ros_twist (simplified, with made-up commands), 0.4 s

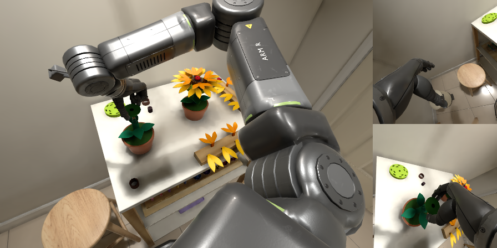R 454 -238 992, -3 -4 -100, 53 -85 2, 48, tips 15 14 124, 24 78 125, 6 77 126, -10 41 64, -21 39 58. L 416 260 1095, 0 -1 -100, -99 17 0, 96, tips 15 12 123, 21 -106 124, 4 -106 125, -13 -107 122, -28 -104 102. Base. Head -47 46. Camera 73 -58 1366, 44 -51 -74, -73 -69 4

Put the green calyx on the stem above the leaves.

right_twist: {linear: {x: 0.002, y: 0.000, z: -0.003}, angular: {x: 0.00, y: 0.00, z: 0.00}}
right_gripper: {position: 0.046}
right_thumb: {thumb_x: 0.000, thumb_y: 0.000, thumb_z: 0.000}
right_index: {index_x: 0.000, index_y: 0.000, index_z: 0.000}
right_middle: {middle_x: 0.000, middle_y: 0.000, middle_z: 0.000}
right_ring: {ring_x: 0.000, ring_y: 0.000, ring_z: 0.000}
right_little: {little_x: 0.000, little_y: 0.000, little_z: 0.000}
left_twist: {linear: {x: 0.000, y: 0.000, z: 0.000}, angular: {x: 0.00, y: 0.00, z: 0.00}}
left_gripper: {position: 0.096}
left_thumb: {thumb_x: 0.000, thumb_y: 0.000, thumb_z: 0.000}
left_index: {index_x: 0.000, index_y: 0.000, index_z: 0.000}
left_middle: {middle_x: 0.000, middle_y: 0.000, middle_z: 0.000}
left_ring: {ring_x: 0.000, ring_y: 0.000, ring_z: 0.000}
left_little: {little_x: 0.000, little_y: 0.000, little_z: 0.000}
cmd_vel: {linear: {x: 0.000, y: 0.000}, angular: {z: 0.000}}
head: {pan: 0.00, tilt: 0.00}
